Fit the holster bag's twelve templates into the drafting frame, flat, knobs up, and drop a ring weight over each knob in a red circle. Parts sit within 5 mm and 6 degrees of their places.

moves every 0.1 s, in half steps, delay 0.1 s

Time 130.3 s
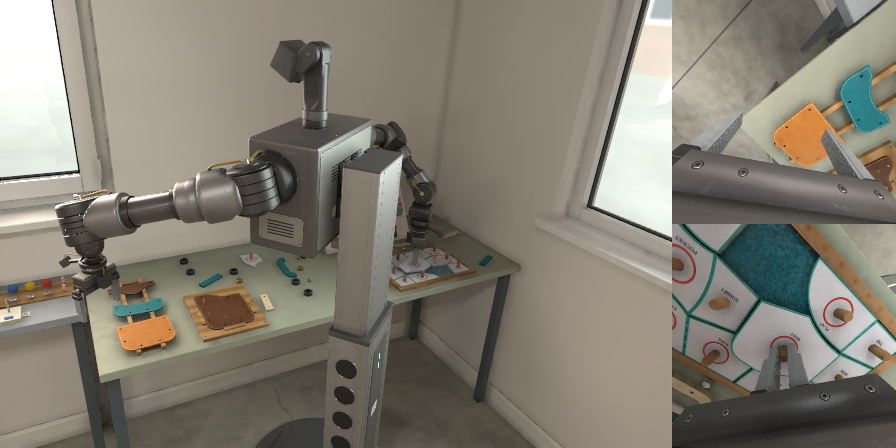C524 R587735692500600501484501401012e552616707 L341712555500600500539500592110e366619505

R500508500
R498506501
R497504503
R497504503
hold
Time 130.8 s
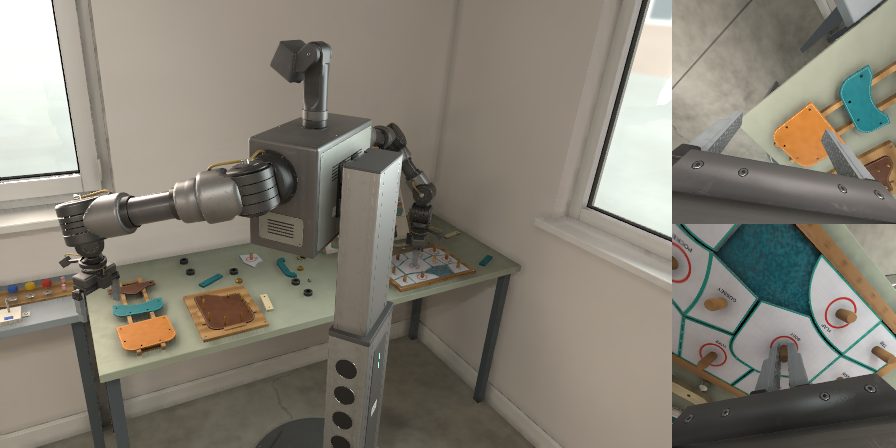C524 R587736692500600501484501401012e552617706 L341712555500600500539500592110e366619505

hold
hold
R500500500500500500515
hold
hold
hold
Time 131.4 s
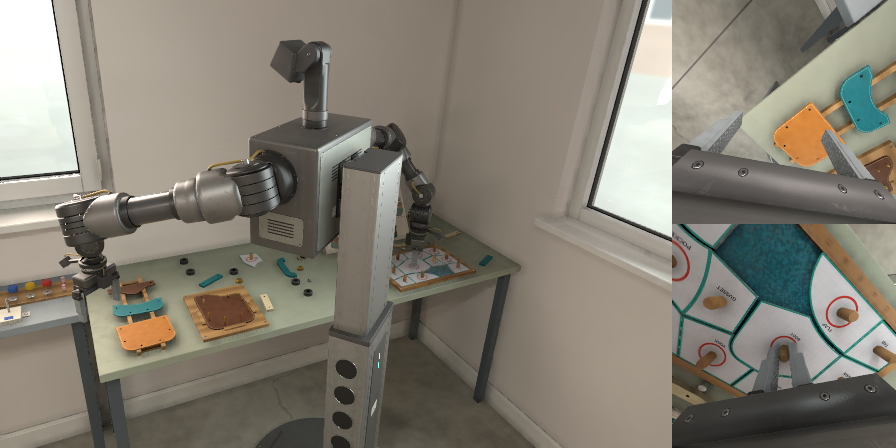C524 R586737693500600500484500401023e552617706 L341712555500600500539500592110e366619505

hold
hold
R500490500
R497478500500500500510
R487454500500498500500
R470438499500494500500
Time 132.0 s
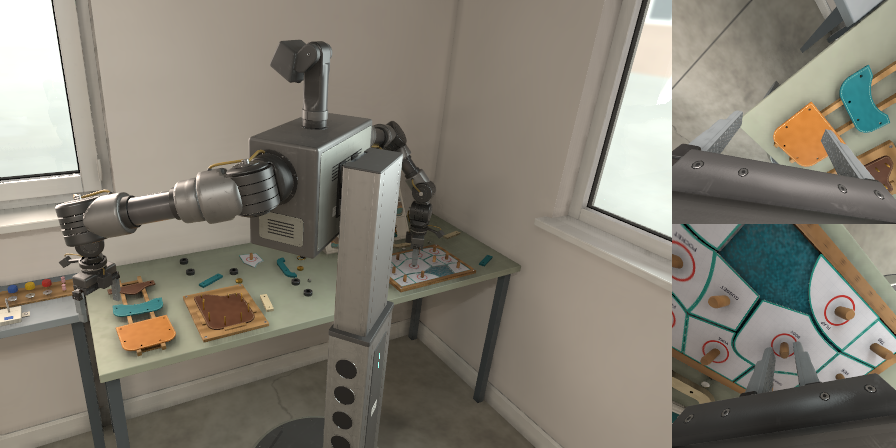C524 R586734693500600500484500401028e552616707 L341712555500600500539500592110e366619505

R440438501500488500500
R408454500498484501500
R382472501498478501500
R364484501500474500500
R357492501500472500500
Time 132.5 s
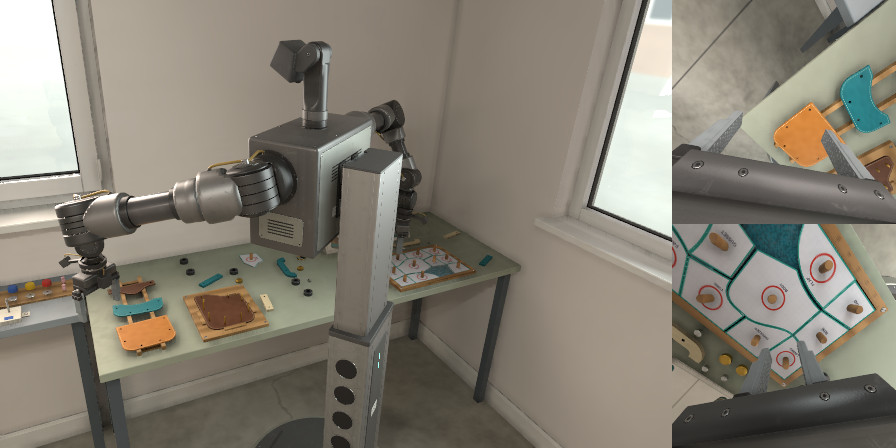C524 R566722693500600501497501400037e549597710 L341712555500600500539500592110e366619505

R357492501499472498500
R354492501497472500500
R354492501500472500500
R355494500500474500500
R355494500500474500500
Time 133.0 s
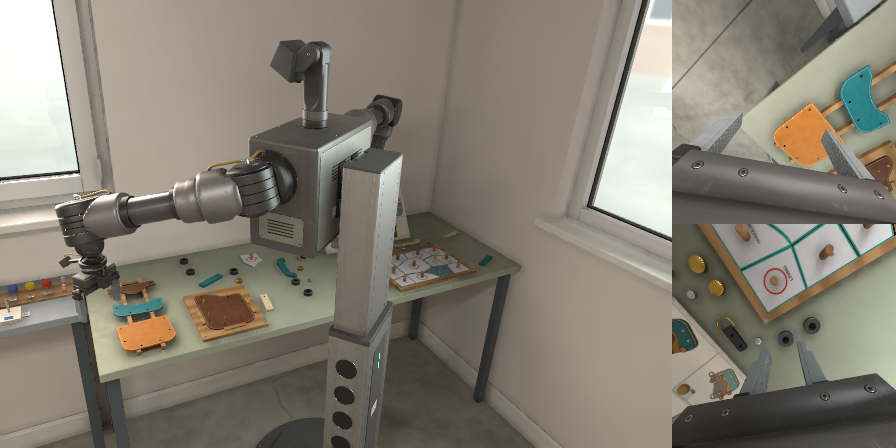C524 R530720693500600501521501402037e547591711 L341712555500600500539500592110e366619505

R357496501500472500500
R357500501500472500500
R355502500499472498500
R357504501499472498500e423592511
R357506501502472499500
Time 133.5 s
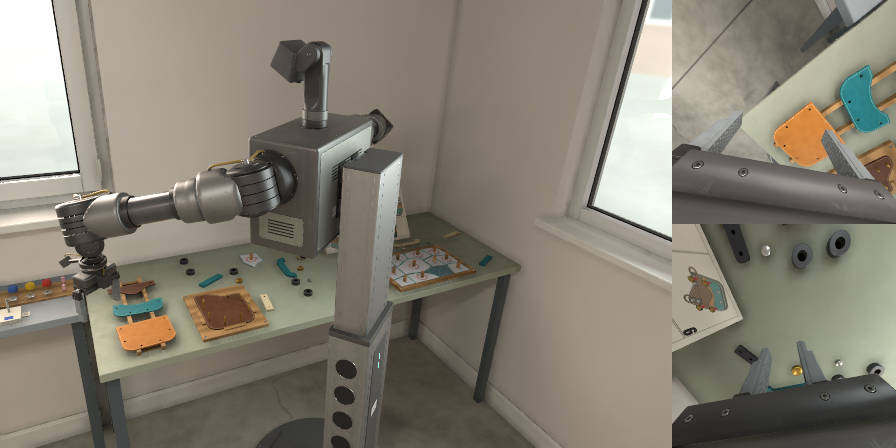C524 R494720693499600500543500410037e539607714 L341712555500600500539500592110e366619505

R355506503502472499500
R355508500502474499500
R355508500500474500500
R354508498500472500500
R361508500500472500500e372532483
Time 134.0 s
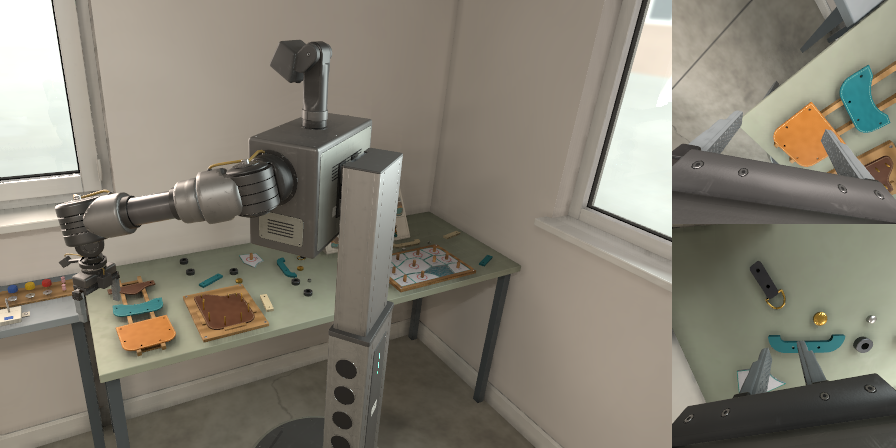C524 R459722694500600500563500422037e514627714 L341712555500600500539500592110e366619505

R367508501502474499500e372516480
R384512502503478500500e388510477
R415522499503484500500
R445532500501490502500
R474530501500494500500
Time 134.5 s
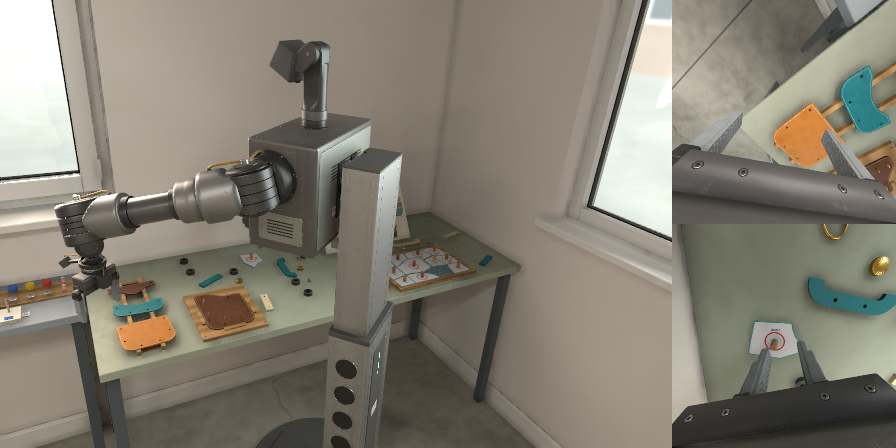C524 R430725694500600500576500435037e486633709 L341712555500600500539500592110e366619505

R493520501
R500510500
hold
hold
hold
hold
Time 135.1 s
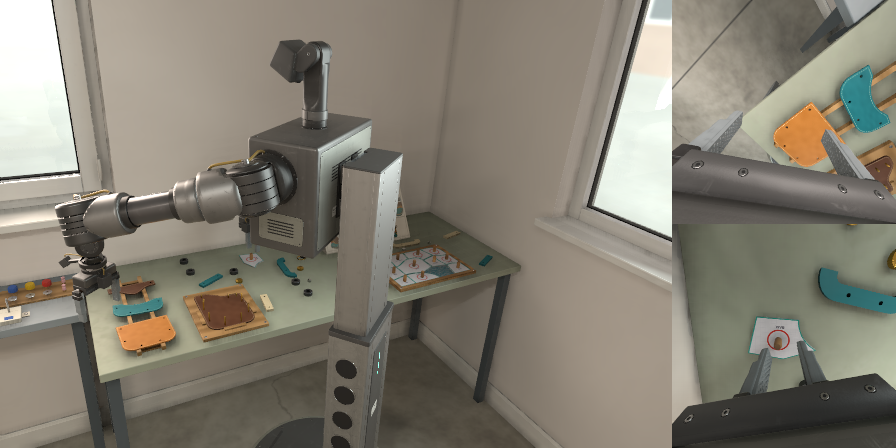C524 R428729694500600500578500437037e482635706 L341712555500600500539500592110e366619505

R497506503
R493512504
R490522503
R490530503
R494534502
R497534503
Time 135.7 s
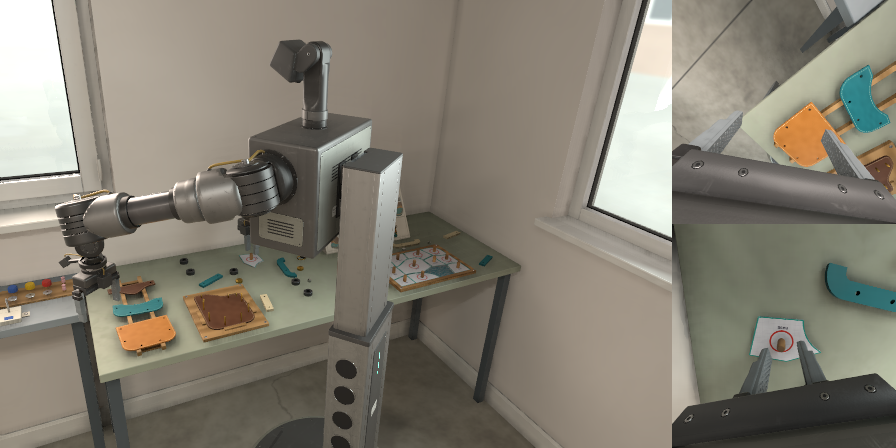C524 R427733695500600500578500437037e480637705 L341712555500600500539500592110e366619505

R498526501
R500518500
hold
hold
hold
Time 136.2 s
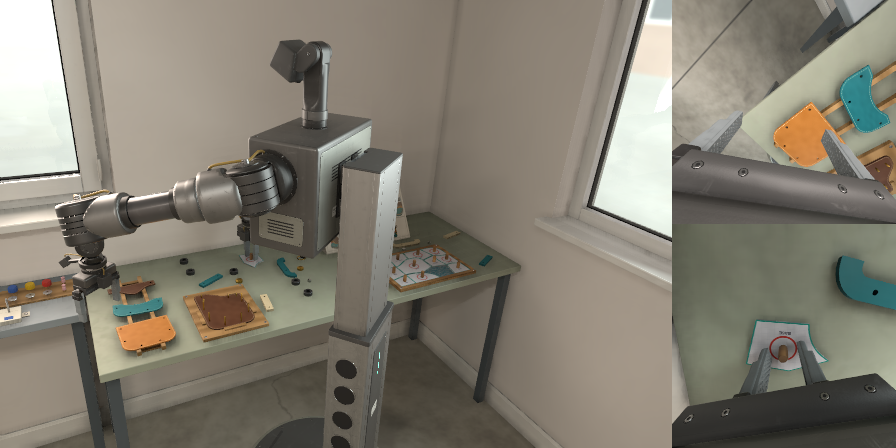C524 R426739695500600500578500437037e479640703 L341712555500600500539500592110e366619505

R500500500500500500464
hold
hold
R500500500
hold
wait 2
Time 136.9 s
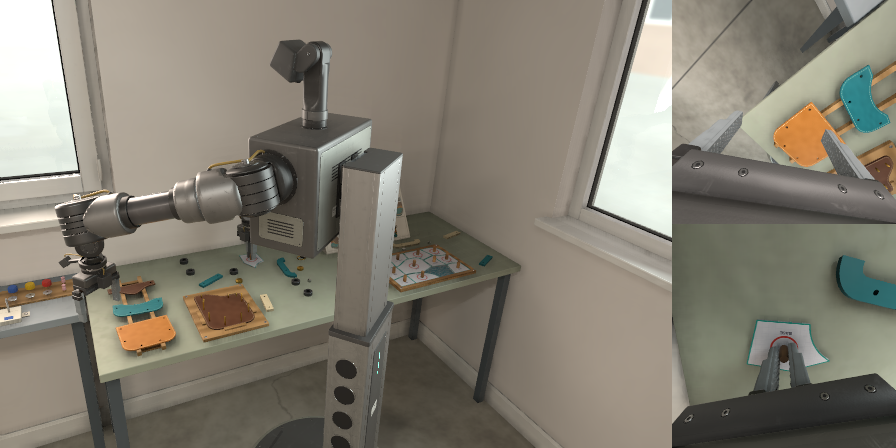C524 R426739695500600500578500437012e479640703 L341712555500600500539500592110e366619505

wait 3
R500492500
R502478499
R508450501501502502500
R523430499500506500500
R550428497500514500500
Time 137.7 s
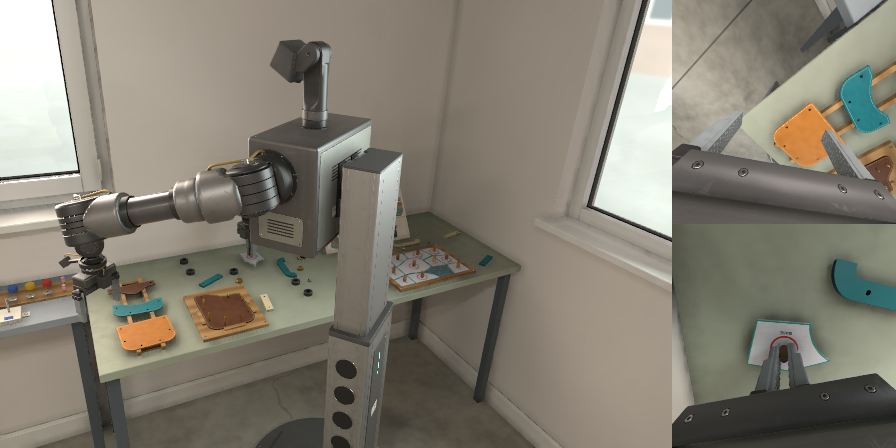C524 R427735695500600500577500437012e480638705 L341712555500600500539500592110e366619505

R580442495499520498500
R611466495499528498500
R634484494499534498500
R644494493498536501500
R645494492498536501500
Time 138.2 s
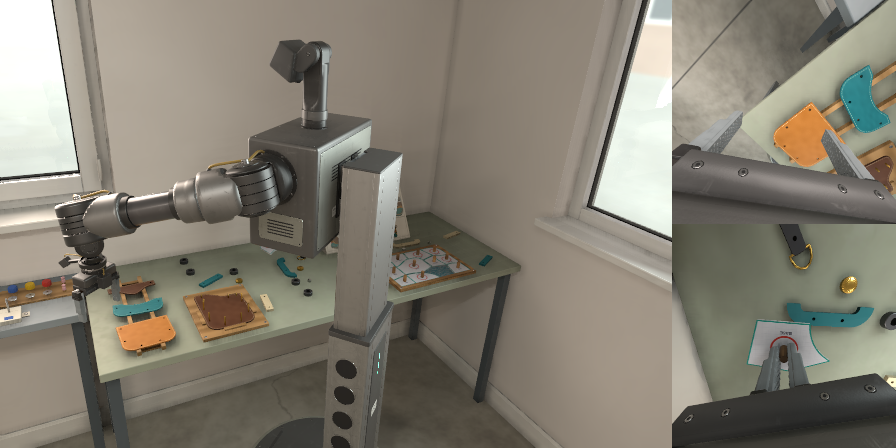C524 R448723694500600501564501423012e500630712 L341712555500600500539500592110e366619505

R650494491499538498500
R647492490499538498500
R645494492499538498500
R645494492498538501500
R647494493498538501500
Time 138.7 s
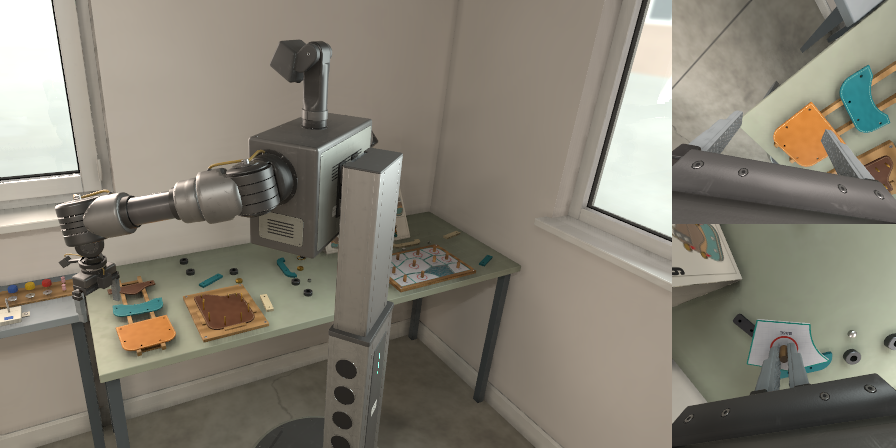C524 R483721692500600501536501407012e529617715 L341712555500600500539500592110e366619505

R647494493498538501500
R645496492500536500500
R645498492500536500500
R647500493500538500500
R645502494498538501500e521460490
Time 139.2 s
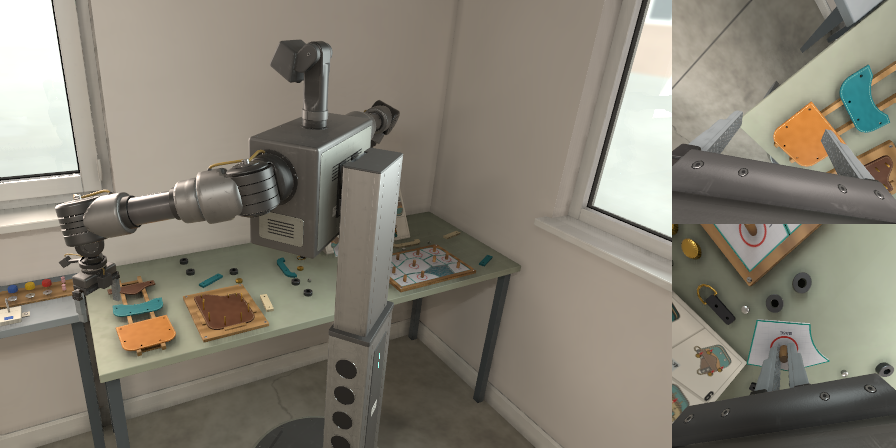C524 R520720690500600500505500400012e545596712 L341712555500600500539500592110e366619505

R645504492500538503500e521482490
R645504494501538502500e513500494
R644506493501536502500
R644506493500536500500
R644506493500536500500
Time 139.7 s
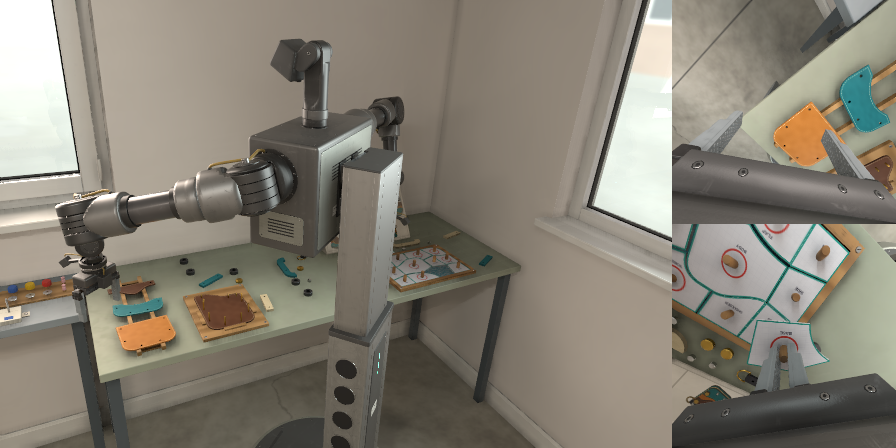C524 R556721688500600500473500404012e549593711 L341712555500600500539500592110e366619506

R644506493502538499500
R645508492502538499500
R641508493500536500500e535586470
R633516492500534500500
R618524494502530499500
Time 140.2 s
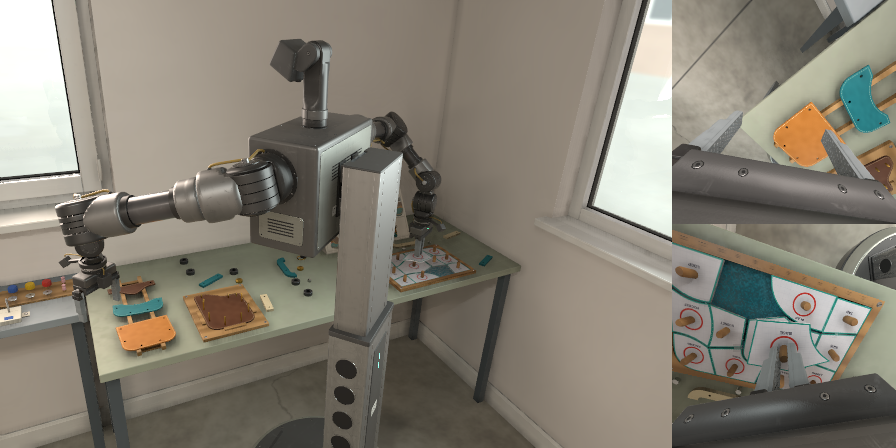C524 R591723687500600499444499417012e553610707 L341712555500600500539500592110e366619506

R583542495503522500500
R556552497503514500500
R526548499503508500500
R510530502
R500514503
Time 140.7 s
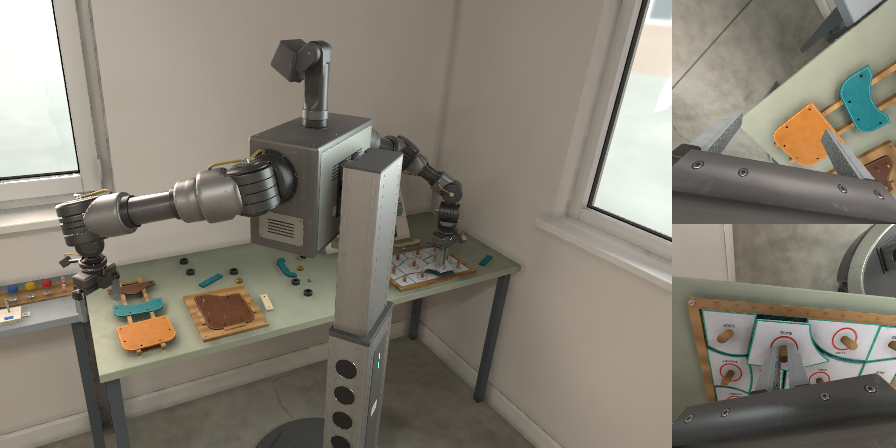C524 R611732685499600500431499428012e563627696 L341711555500600500539500592110e366619506

hold
hold
hold
hold
R500500500
hold
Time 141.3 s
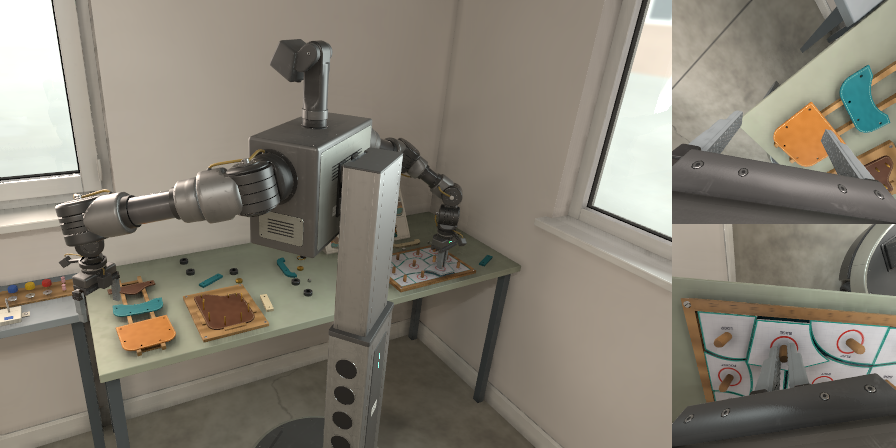C524 R611734686500600500431500428012e563628695 L341712555500600500539500592110e366619506

hold
R502502499
R502504499
R502506499
R500506500
R500508500
R500508500
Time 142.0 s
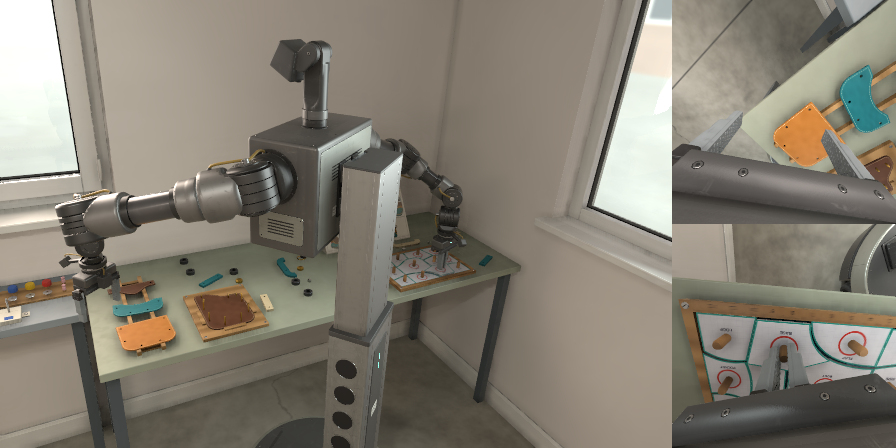C524 R611735685500600500431500428012e564629694 L341712555500600500539500592110e366619506

R502506499
R502504499
R502504499
hold
R500502500
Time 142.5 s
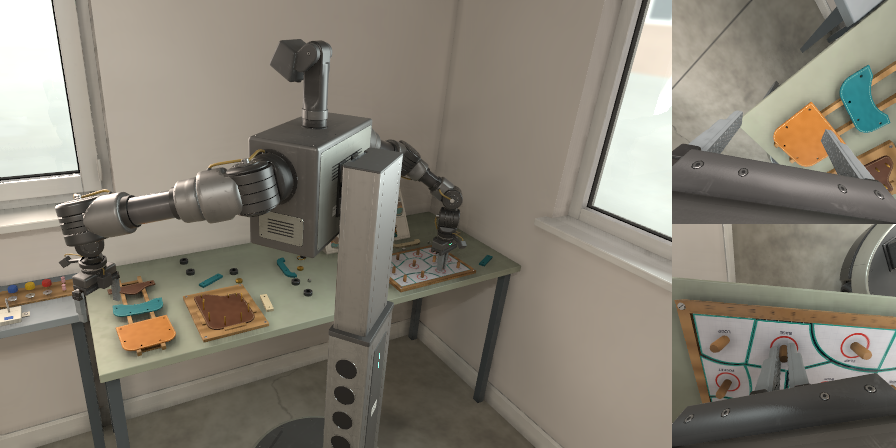C524 R611737685500600500431500428012e564630694 L341712555500600500539500592110e366619506

hold
hold
R500502500500500500515
hold
R500500500
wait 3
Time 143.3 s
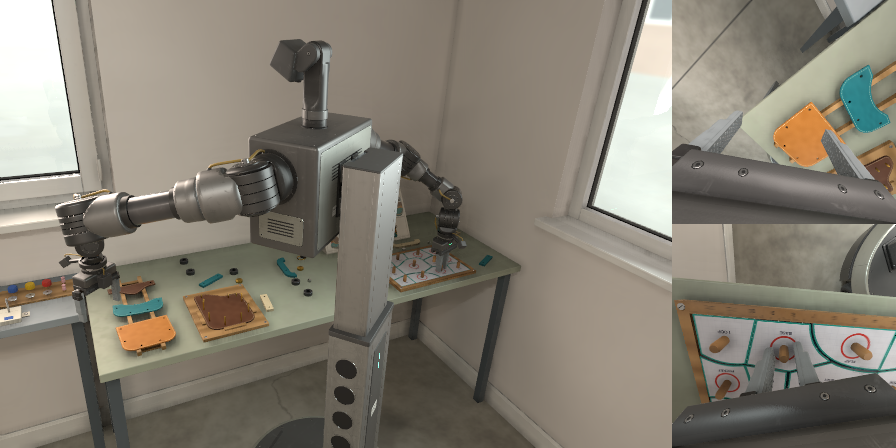C524 R611737685500600500431500428027e564630694 L341712555500600500539500592110e366619506

hold
R500500500
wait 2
R500492500
R497478497500500500526
R488454492
R473436484500496500500
R448438470500492500500
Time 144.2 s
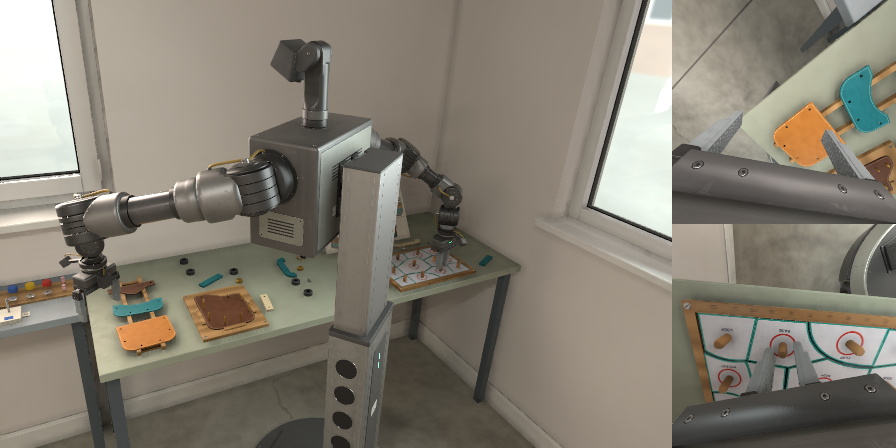C524 R611733685500600500431500428027e563626696 L341712555500600500539500592110e366619506

R423452453500490500500
R397474441500488500500
R380488434498484501500
R372496433498482501500
R370496434498482501500
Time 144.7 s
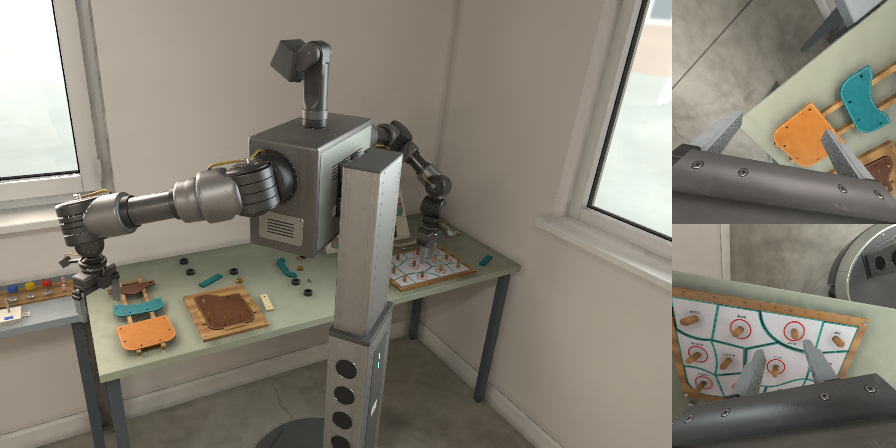C524 R591723673501600501437501422053e556614705 L341712555500600500539500592110e366619506

R367496437498482501500
R366496441498482501500
R365496447498482501500
R362494449498482501500
R362494452500482500500e479538503
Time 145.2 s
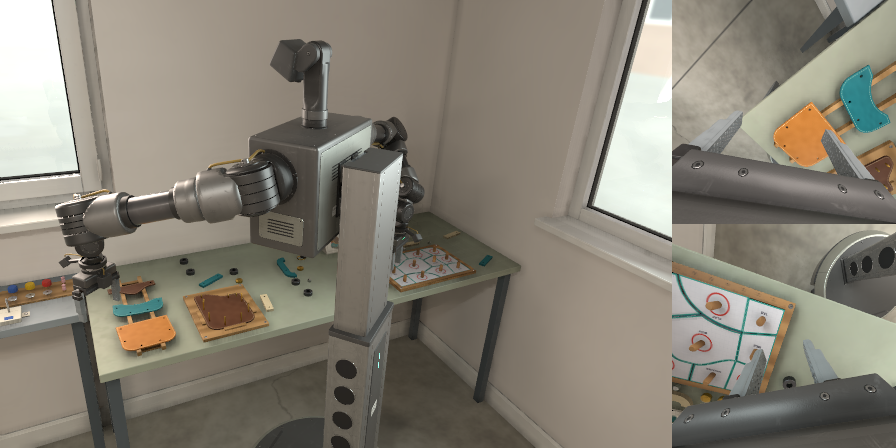C524 R558721659500600500450500413053e552612707 L341712555500600500539500592110e366619506

R363494457500482500500
R369496464500484500500
R385498470498486501500
R400498475498488501500
R418498481498490501500
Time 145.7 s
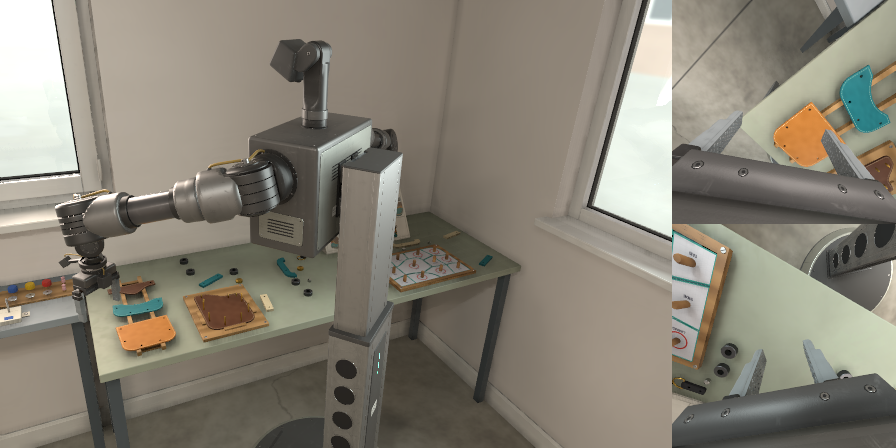C524 R526720649500600500463500407053e545622708 L341712555500600500539500592110e366619506

R433498486500492500500
R441500487499492498500e367538519
R444500490499492498500e328542510
R438502492500492497500e277542498
R426502497500490497500e248526470
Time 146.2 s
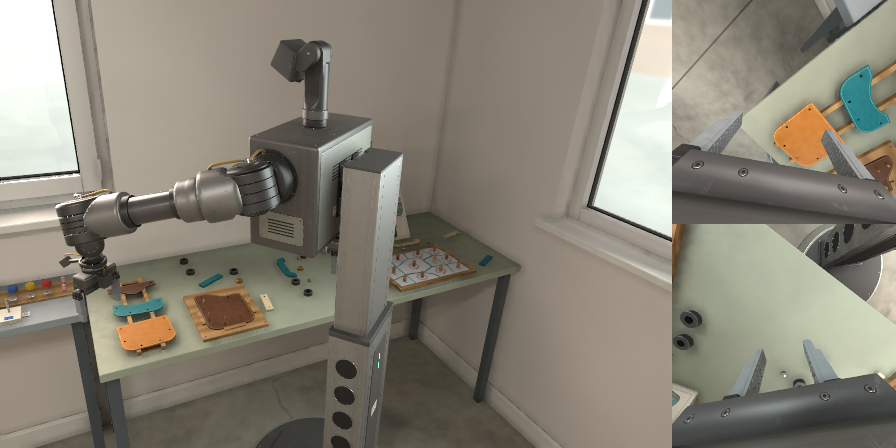C524 R508720644499600499471499404053e519631712 L341712555500600500539500592110e366619506

R416502500503488497500e265508453
R401502498503488497500e299484446
R383504495502486496500e349470453
R367506498502484496500e395464466
R358504500500482497500
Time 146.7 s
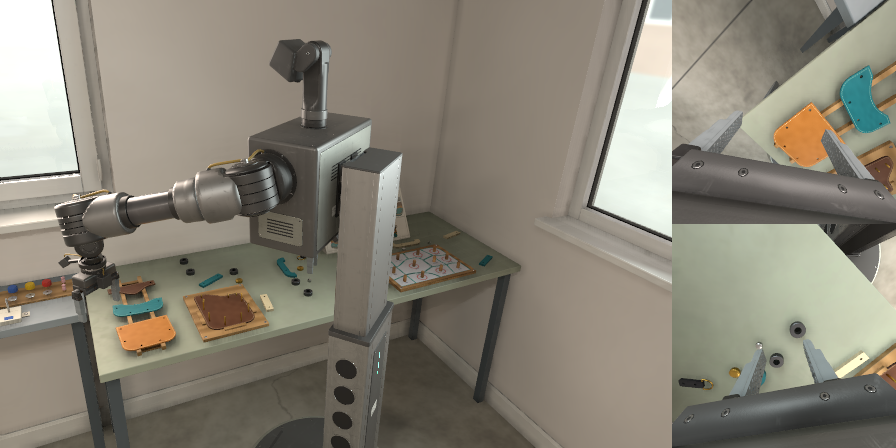C524 R484720643498600500482500402053e470631704 L341712555500600500539500592110e366619505

R356504504500482497500
R356504507500482500500
R357504511500482500500
R358504516500482500500e454470476
R357504520500482500500e451470473
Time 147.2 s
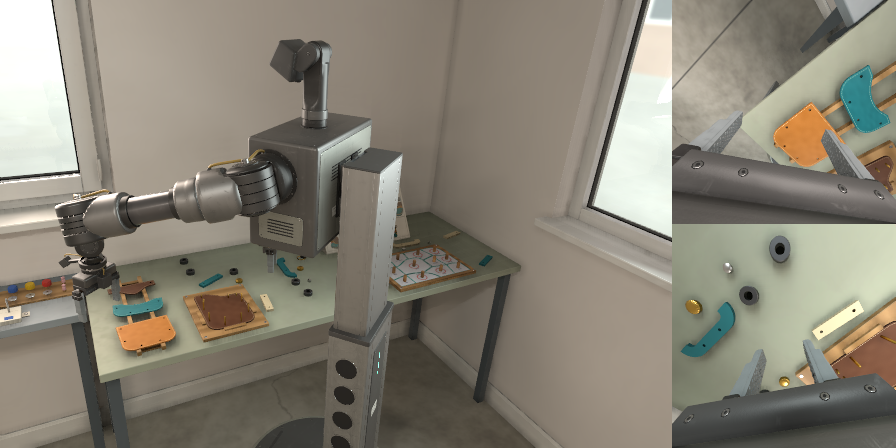C524 R449721645500600500497500400053e456622698 L341712555500600500539500592110e366619506

R359504526500482500500e453476469
R357504530500482500500e455484465
R358504534500482503500e451486458
R360504536500482503500e448488452
R361502540501484502500e445492442
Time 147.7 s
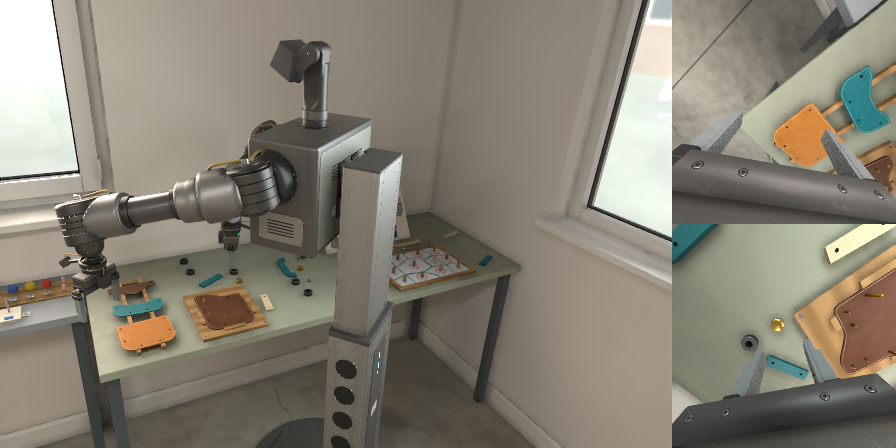C524 R413722651501600500513500401053e443617690 L341712555500600500539500592110e366619505

R366504541501484502500e446500433
R380510542501486502500e446510425
R406522535501488502500e454524424
R433536526501492502500
R463540516501496502500
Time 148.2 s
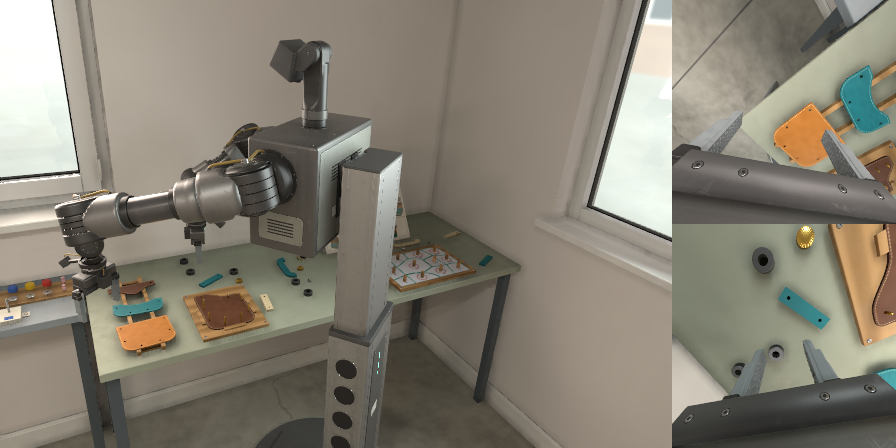C524 R383724660500600500525500403053e430618673 L341712555500600500539500592110e366619505

R487532509
R498518504
R501510502
hold
hold
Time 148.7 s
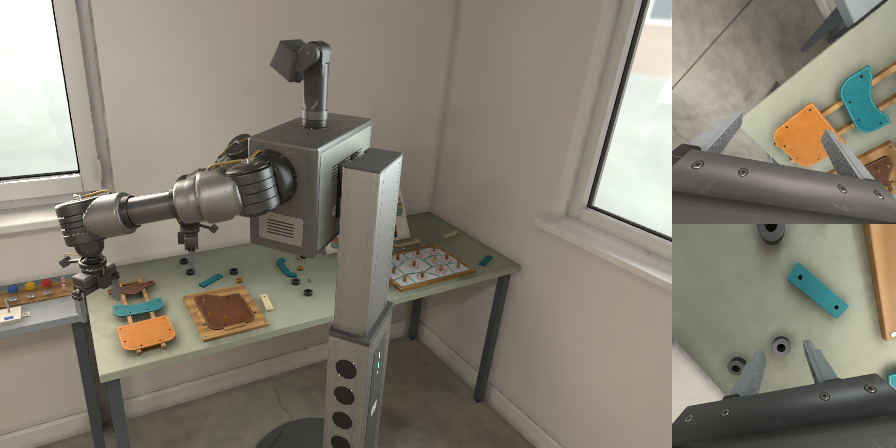C524 R378730662500600500527500404053e428624665 L341712555500600500539500592110e366619505

hold
hold
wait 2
R500500503
hold
hold
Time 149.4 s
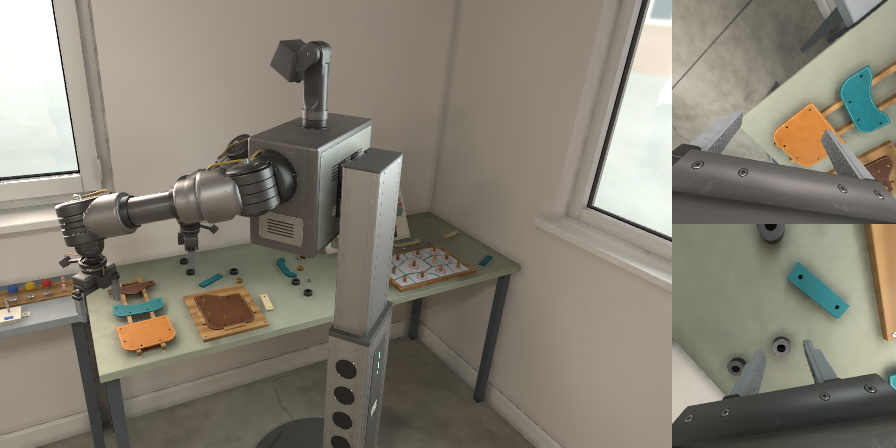C524 R378731663500600500527500404053e428624665 L341712555500600500539500592110e366619505

hold
R496504501
R491512502
R488522502
R488530502
R490534501
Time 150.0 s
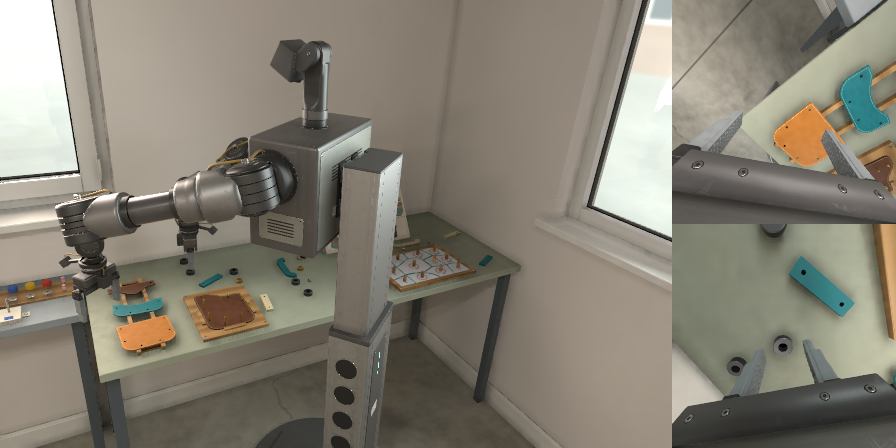C524 R376733663500600500527500404053e427627661 L341712555500600500539500592110e366619505

R494534502
R498526501
R500516500
R500508500
hold
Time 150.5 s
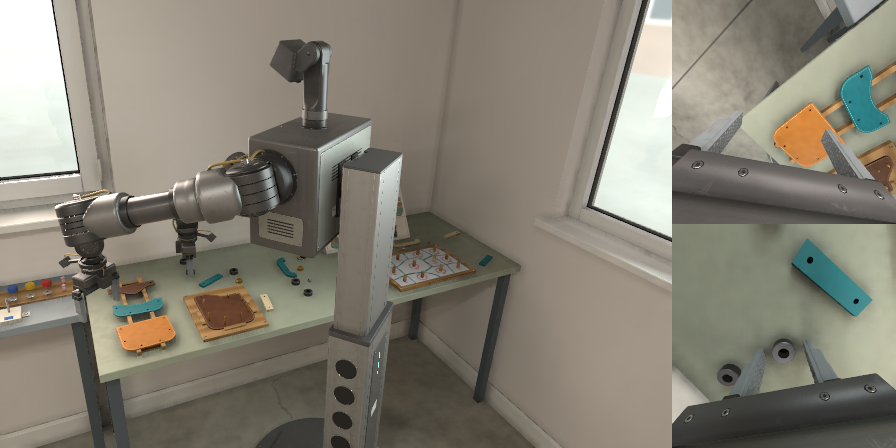C524 R375740663500600500527500404053e427636651 L341712555500600500539500592110e366619505

hold
R500500500500500500460
R500500500500500500460
R500502500500500500460
R500500500500500500460
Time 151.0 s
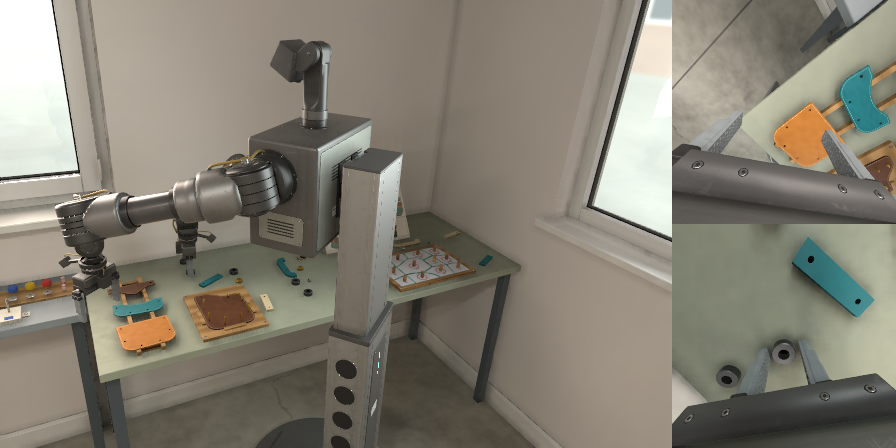C524 R375740663500600500527500404034e427636650 L341712555500600500539500592110e366619505

hold
hold
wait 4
R500492500
R503480500
R510450502
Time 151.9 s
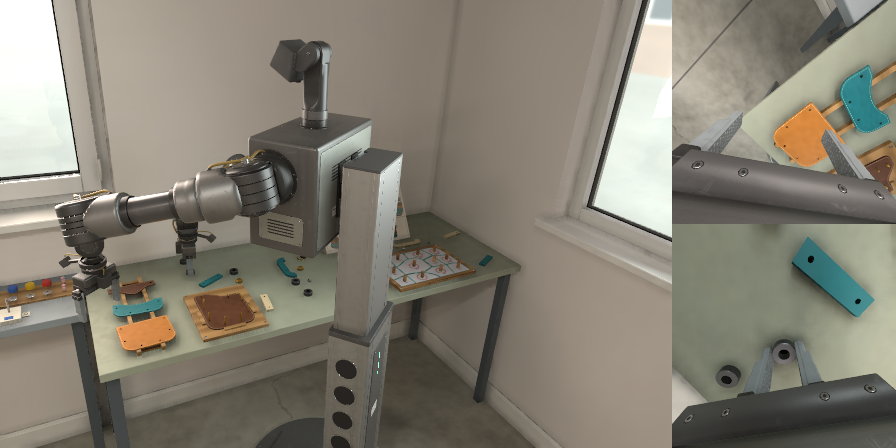C524 R375740663500600500527500404031e427636650 L341712555500600500539500592110e366619505

R524426503
R551418507e542432635
R583430508e566454636
R613456509e582474627
R636478508
